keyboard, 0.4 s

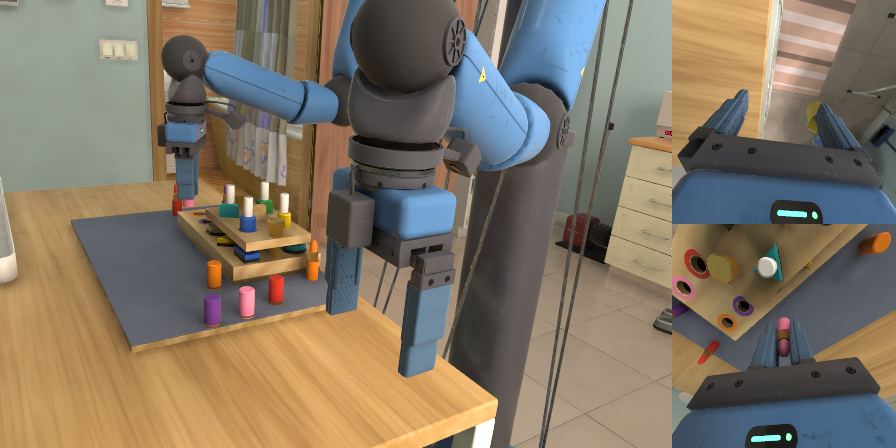R -243 283 959, 0 100 0, 3 0 -100, 19. L 49 224 407, 0 100 0, 53 0 -85, 94. Base. Camera 409, 2 32 95, 100 -7 0

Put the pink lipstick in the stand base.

R> d36 f5 w88 x2
